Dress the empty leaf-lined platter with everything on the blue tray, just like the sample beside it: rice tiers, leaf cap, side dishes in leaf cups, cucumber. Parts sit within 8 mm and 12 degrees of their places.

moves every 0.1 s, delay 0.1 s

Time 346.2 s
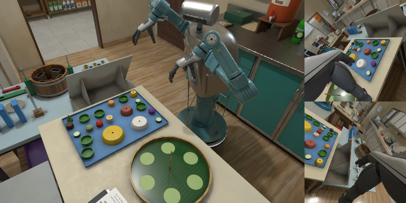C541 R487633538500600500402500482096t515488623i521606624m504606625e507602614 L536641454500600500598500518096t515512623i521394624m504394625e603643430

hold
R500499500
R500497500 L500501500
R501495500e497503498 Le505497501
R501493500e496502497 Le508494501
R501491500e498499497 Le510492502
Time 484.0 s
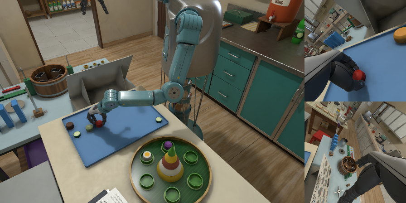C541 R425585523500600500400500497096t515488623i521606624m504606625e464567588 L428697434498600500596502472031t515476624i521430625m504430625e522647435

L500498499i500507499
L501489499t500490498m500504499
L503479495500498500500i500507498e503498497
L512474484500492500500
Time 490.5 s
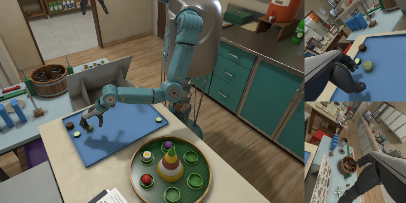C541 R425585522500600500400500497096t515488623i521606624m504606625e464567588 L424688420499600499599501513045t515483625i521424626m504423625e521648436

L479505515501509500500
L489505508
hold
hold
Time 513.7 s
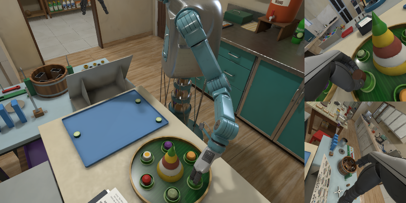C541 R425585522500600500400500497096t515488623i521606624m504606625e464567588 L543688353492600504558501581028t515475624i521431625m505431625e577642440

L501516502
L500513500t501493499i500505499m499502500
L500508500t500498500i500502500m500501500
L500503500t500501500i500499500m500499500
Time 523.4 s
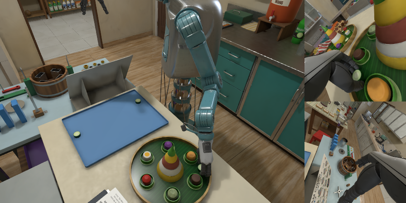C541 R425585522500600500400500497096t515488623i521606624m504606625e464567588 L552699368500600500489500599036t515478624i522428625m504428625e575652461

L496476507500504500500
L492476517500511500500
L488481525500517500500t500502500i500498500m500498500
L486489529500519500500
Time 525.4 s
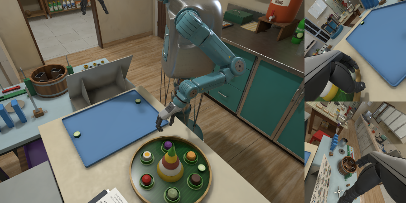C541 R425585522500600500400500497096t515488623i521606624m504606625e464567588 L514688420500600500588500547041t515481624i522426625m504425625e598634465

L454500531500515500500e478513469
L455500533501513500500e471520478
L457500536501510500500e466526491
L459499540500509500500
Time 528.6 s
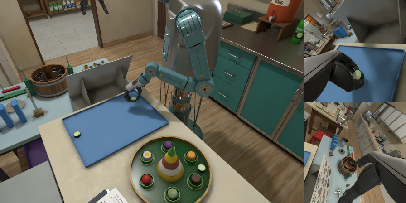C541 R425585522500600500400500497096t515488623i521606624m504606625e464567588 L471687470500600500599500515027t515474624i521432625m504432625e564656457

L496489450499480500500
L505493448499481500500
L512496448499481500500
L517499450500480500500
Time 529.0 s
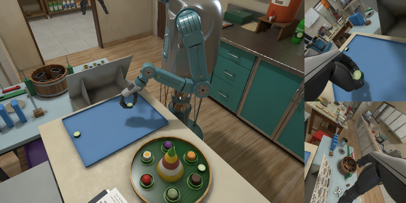C541 R425585522500600500400500497096t515488623i521606624m504606625e464567588 L469682450500600500591500542027t515474624i521432625m504432625e561656456

L521500454500480500500
L522500458499481500500
L522500460499481500500
L522500462499481500500
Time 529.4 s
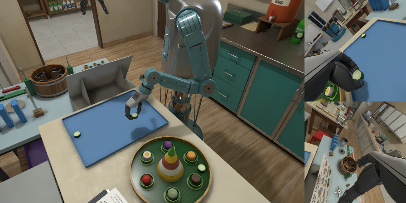C541 R425585522500600500400500497096t515488623i521606624m504606625e464567589 L477682431500600500576500565027t515474624i521432625m504432625e565655456

L521500464500480500500
L519500464500480499500e499501499
L518500464499481499500e500498492
L518500464499481500500e499498490
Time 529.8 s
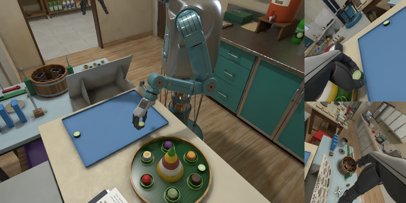C541 R425585523500600500400500497096t515488623i521606624m504606625e464567588 L486682415500600501554500584027t515474624i521432625m504432625e566655457

L517500463499481500500
L515500463500481500500t500491498i500507498
L514499462500481500500
L512500461500480500500
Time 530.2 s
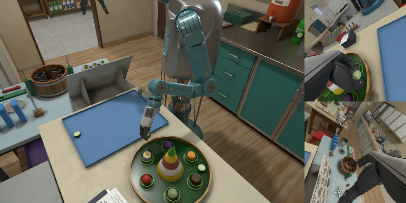C541 R425585523500600500400500497096t515488623i521606624m504606625e464567588 L493682400500600500530500596027t515474624i521432625m504432625e564655453

L510500460499480500500
L507500459499481499500
L506499457499481499500e476496479
L504500456500481500500e475493476
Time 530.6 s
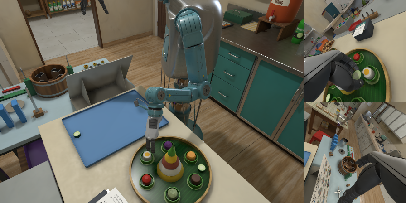C541 R425585522500600500400500497096t515488623i521606624m504606625e464567588 L498682383500600500502500600027t515474624i521432625m504432625e556655448

L503500457500481500500
L503500457499481500500
L503499456499481500500
L502500456499481500500
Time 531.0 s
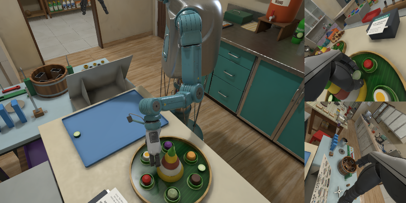C541 R425585522500600500400500497096t515488623i521606624m504606625e464567588 L499682365500600500474499597027t515474624i521432625m504432625e545652438

L502502456499481500500
L502507458500481500500
L502511460499482500500
L502515469499486500500
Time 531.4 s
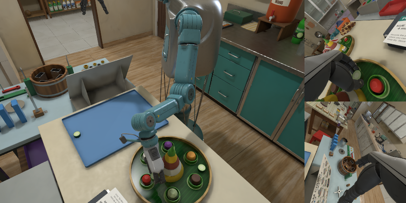C541 R425585522500600500400500497096t515488623i521606624m504606625e464567589 L501683347499600501449499586027t515474624i521432625m504432625e532644427

L501517479499492500500
L500512490499497500500
hold
L500501500
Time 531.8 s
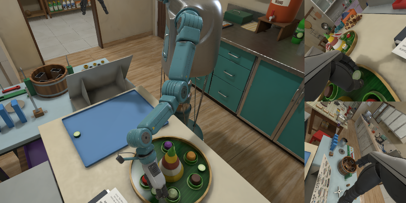C541 R425585522500600500400500497096t515488623i521606624m504606625e464567589 L501689337499600500437499578027t515474624i521432625m504432625e523635420

L500500500500500500500
hold
L500500500
L500506501
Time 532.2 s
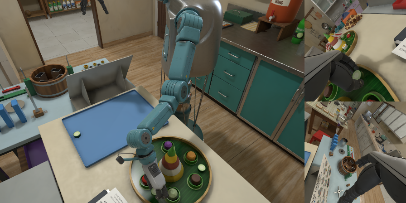C541 R425585522500600500400500497096t515488623i521606624m504606625e464567588 L501689337499600500437500578027t515474624i521432625m504432625e523635420

L499515502
L499522501
L499522501
L500516500t501496499i500503499
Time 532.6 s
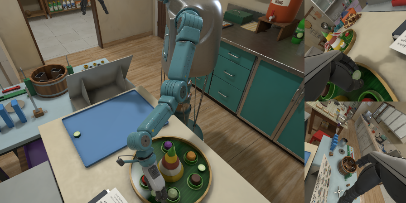C541 R425585522500600500400500497096t515488623i521606624m504606625e464567588 L501695338500600500437500578027t515474624i521432625m504432625e522635420

L500508500t501500500i500501500m500501500
Lt500501500i500499500m500499500
Lt500501500i500498500m500498500
Lt500502500i500498500m500497500
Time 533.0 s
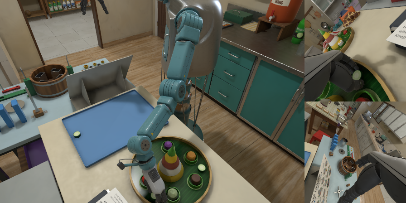C541 R425585522500600500400500497096t515488623i521606624m504606625e464567588 L501699338500600500437500578029t515475624i521431625m504431625e521634420

Lt500502500i500497500m500497500
Li500498500m500498500
L500499500t500502500i500498500
L500489500t500502500m500499500
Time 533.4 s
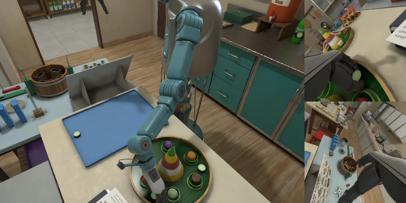C541 R425585522500600500400500497096t515488623i521606624m504606625e464567588 L501699338499600500437500578034t515477624i521428625m504428625e521634420

L500476500
L500461500
L499452501
L496452503500503499500
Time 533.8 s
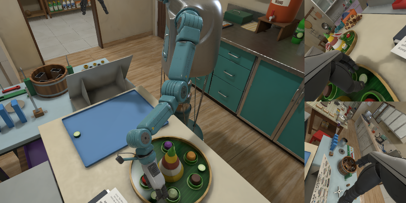C541 R425585522500600500400500497096t515488623i521606624m504606625e464567588 L501687338499600500437500578037t515479624i521427625m504427625e523636421

L491460507501507499500
L484476513501513498500e507505502
L479491517501517498500t500502500i500498500m500498500
L477500519501519498500
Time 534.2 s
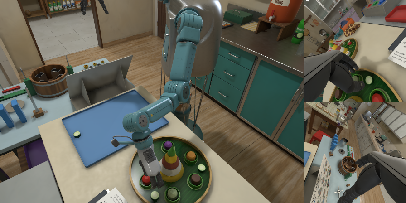C541 R425585522500600500400500497096t515488623i521606624m504606625e464567588 L496673342501600500448501585037t515479624i521427625m504427625e526637421

L476500519501520499500
L475500520501520499500
L476500519501519498500
L476501519501519498500
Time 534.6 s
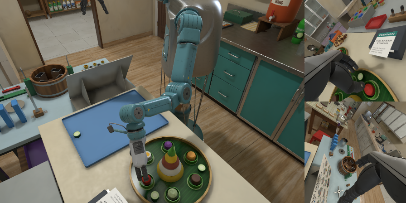C541 R425585522500600500400500497096t515488623i521606624m504606625e464567588 L486673350504600500474501596040t514481624i521425625m504425625e528641424

L476500519501519499500
L476500519500520499500
L476500520500520498500
L476501520500519498500
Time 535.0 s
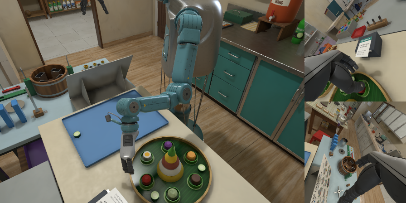C541 R425585522500600500400500497096t515488623i521606624m504606625e464567588 L476673358506600499502501600040t514481624i521425625m504425625e529643427

L476500519500519499500
L476500519500520499500
L476500520500520499500
L476500520500519498500
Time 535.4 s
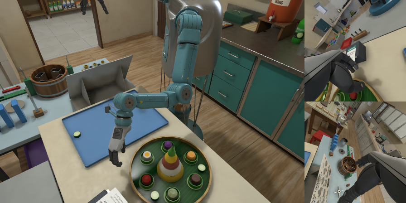C541 R425585522500600500400500497096t515488623i521606624m504606625e464567588 L466673366508600497530501596040t514481624i521425625m504425625e529644428

L476500519500519498500
L476500519499519499500
L477500520499519499500
L477500520500520499500
